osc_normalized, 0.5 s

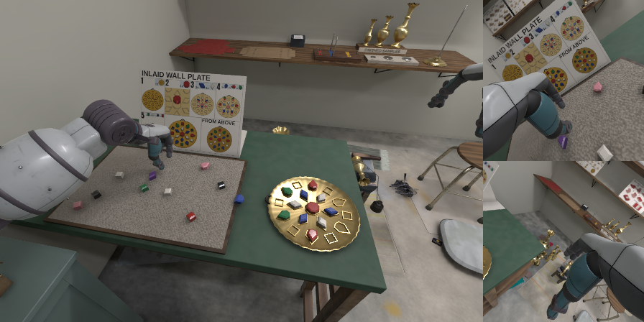R 643 -613 1140, 0 0 -100, 100 0 0, 119, tips 21 -13 152, 30 130 154, 6 130 155. L 790 187 938, 5 -1 -100, -95 31 -5, 19, tips 21 -30 153, 23 -86 155, 9 -54 93. Base. Camera 206 -9 1434, 74 -8 -67, -11 -99 0

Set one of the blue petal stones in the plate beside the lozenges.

[0.000, 0.000, 0.000, 0.000, 0.000, 0.000, -1.00, 0.000, 0.000, 0.000, 0.000, 0.000, 0.000, 0.000, 0.000, 0.000, 0.293, 0.677, 0.004, 0.026, -0.012, 0.067, 0.67, 0.000, 0.000, 0.000, 0.000, 0.000, 0.000, 0.000, 0.000, 0.000, 0.000, 0.000, 0.000]
